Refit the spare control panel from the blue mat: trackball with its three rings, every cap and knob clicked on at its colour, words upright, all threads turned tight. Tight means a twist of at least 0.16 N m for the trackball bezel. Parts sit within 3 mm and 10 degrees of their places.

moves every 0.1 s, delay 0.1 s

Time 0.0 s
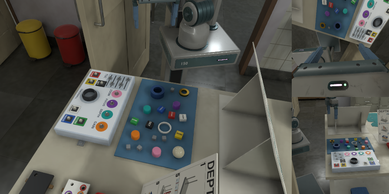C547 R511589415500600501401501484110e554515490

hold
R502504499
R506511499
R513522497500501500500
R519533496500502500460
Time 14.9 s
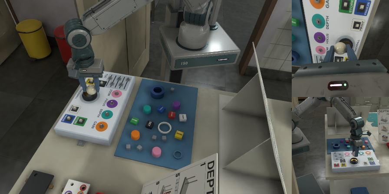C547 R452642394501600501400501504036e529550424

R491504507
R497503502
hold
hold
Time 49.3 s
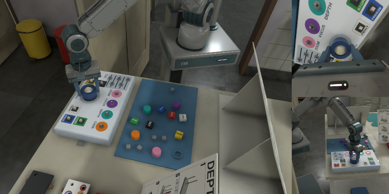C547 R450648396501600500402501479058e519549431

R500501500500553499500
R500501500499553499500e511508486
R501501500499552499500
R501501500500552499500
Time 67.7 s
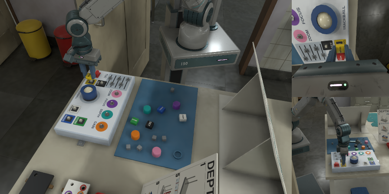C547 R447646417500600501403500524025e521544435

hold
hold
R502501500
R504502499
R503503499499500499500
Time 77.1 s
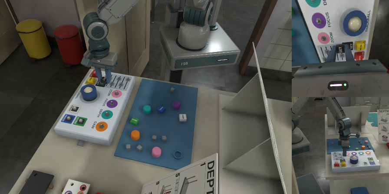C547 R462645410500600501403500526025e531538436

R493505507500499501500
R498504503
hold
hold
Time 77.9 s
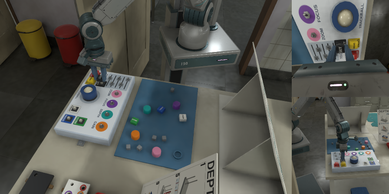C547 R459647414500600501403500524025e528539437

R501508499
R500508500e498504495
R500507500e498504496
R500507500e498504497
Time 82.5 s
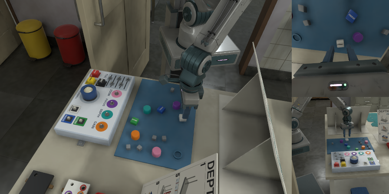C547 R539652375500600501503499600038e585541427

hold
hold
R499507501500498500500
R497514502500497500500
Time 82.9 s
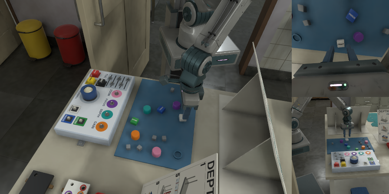C547 R539652374501600500503500600038e585541427

R497518502
R498516500500499500500
R500512500
R500507500
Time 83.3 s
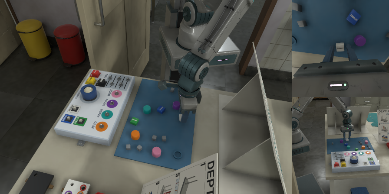C547 R538658375501600500500500600038e584543424

R500503500
hold
R500500500
R500500500500500500463
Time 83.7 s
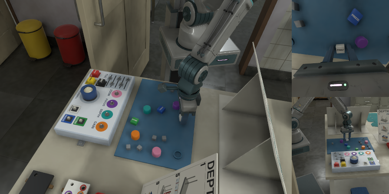C547 R538660375501600500500500600038e584544423

hold
hold
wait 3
R497494501500499500500
R492487501500496500500
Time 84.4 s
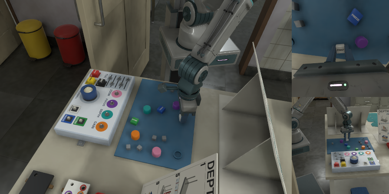C547 R538660375501600500500500600024e584544423

R480482501500488500500
R468480501500479500500
R458482502500469500500
R452484502500462500500e466495500
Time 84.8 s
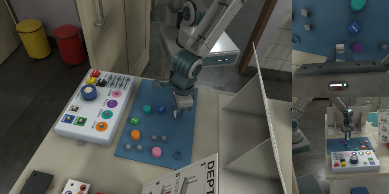C547 R531654375501600500484500599024e578541425

R450488502500458500500
R449490502500457501500
R449491503500457501500
R449492503500457501500
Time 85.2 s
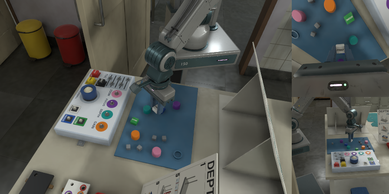C547 R511649376501600501433500574024e563540425

R449493502500457500500
R449494502500457500500
R449495502500457500500
R449496502500457500500
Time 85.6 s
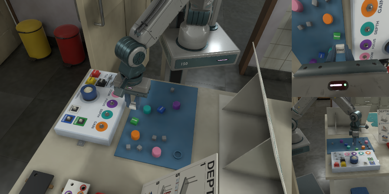C547 R490646377500600501402500522024e546541426

R449497502500457500500
R449497503500457500500e462516502
R449498503499457501500e463517503
R449500502499457501500
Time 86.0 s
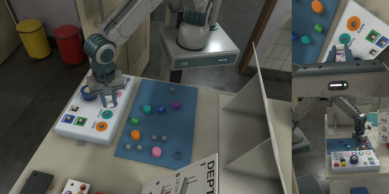C547 R469644378501600501408501462024e530547427

R448501503499457500500
R450502503500458500500
R458503502500463500500
R468505501500470501500
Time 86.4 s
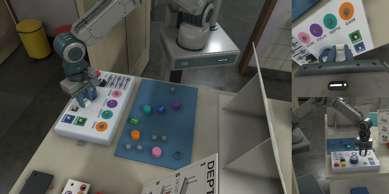C547 R448644379501600501446501416024e513556429

R480505501499480501500
R489505501499489500500
R497502500500496500500
hold
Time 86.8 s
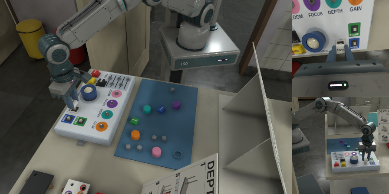C547 R438646379500600500475500403024e505563431

hold
R500500500500500500500
hold
R500501500
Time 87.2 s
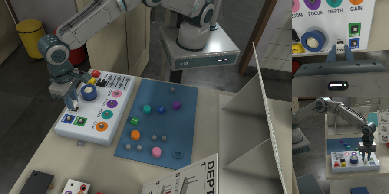C547 R438646379500600501476501403024e505564430

R501503500
R501505500500499500500
R501507500
R501508500
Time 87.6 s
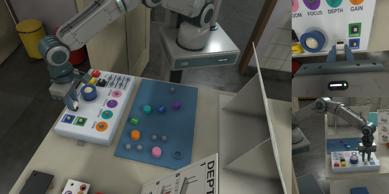C547 R438648379500600501476501403024e505564430

R500509500
R500508500
R500508500
R500508500
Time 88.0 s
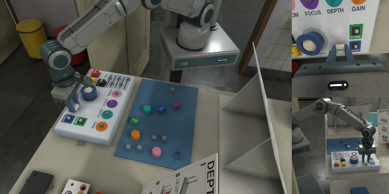C547 R439651379500600501477501403024e505565430

hold
hold
R499503500
R499500500
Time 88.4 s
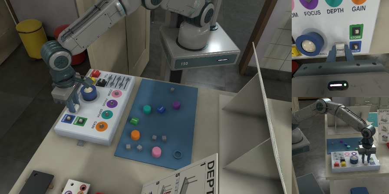C547 R439651379500600501477501403024e504565430

R499499501
hold
hold
R499499500500500500510
hold
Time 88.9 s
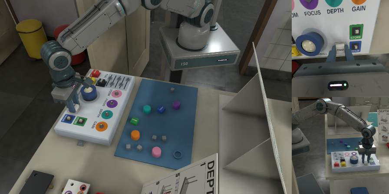C547 R439651379500600501477501403024e505565430

R500499500
hold
R501496500
R501489500
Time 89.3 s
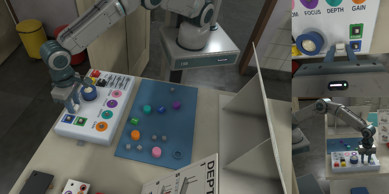C547 R439651379500600501476501403034e504565430

R508480501500502500500
R520474501500503500500
R535475502500505500503
R546482502500507500500e536463504
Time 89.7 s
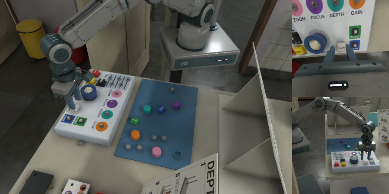C547 R442644380500600501474501403034e508560431

R553490503500508500500
R555496503500508500500
R555500504501508499500
R555503504501509499500
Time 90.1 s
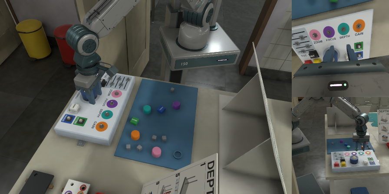C547 R463639380500600500464500407037e523545433

R555506503500509500500
R555507504500508500500
R554509504500508499500
R553511503500508499500
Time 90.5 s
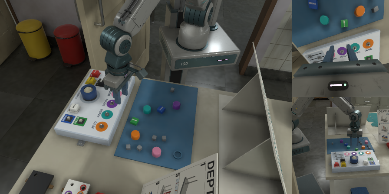C547 R485641382500600501453500412037e536536437

R553513503500508500500
R554514503501508500500
R548515503501508500500
R538514502500507499500
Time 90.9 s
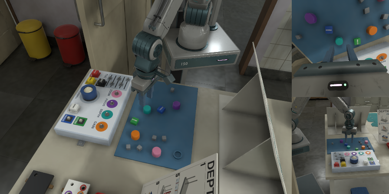C547 R507646384500600501443501418037e546532438

R526512502500505499500
R514509501
R506507500500501500500e506502495
Re504501497
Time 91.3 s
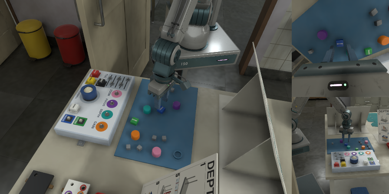C547 R519651384501600501437501422037e551531438

hold
R500499500
hold
hold
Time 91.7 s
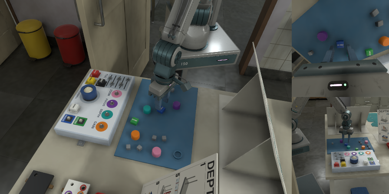C547 R519652384500600501437501423037e552532437

R500507500500499500500
R500515501500498500500
R500518501
R500516500
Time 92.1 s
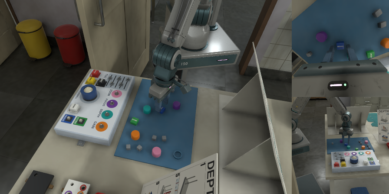C547 R519656384500600501438501421037e551533435

R500511500
R500507500
hold
hold
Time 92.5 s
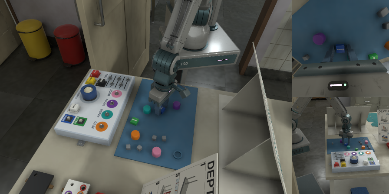C547 R519660384500600501438501421037e550535433

R500500500500500500463
hold
hold
hold
